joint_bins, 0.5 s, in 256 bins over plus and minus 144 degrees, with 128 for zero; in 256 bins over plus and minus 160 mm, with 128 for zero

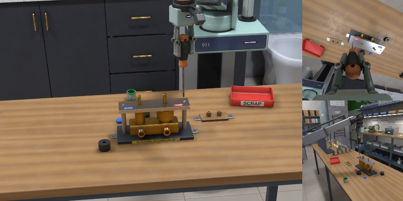R joints 19 110 210 210 0 -110 140, 832 -270 286, 0 0 -100, 36 -93 0, 30. Torso joints 503. Base. Camera 2130 -461 798, -89 6 -46, 8 100 -2

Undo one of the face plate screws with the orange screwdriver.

128 127 126 126 128 129 128 56 128 128 128 128
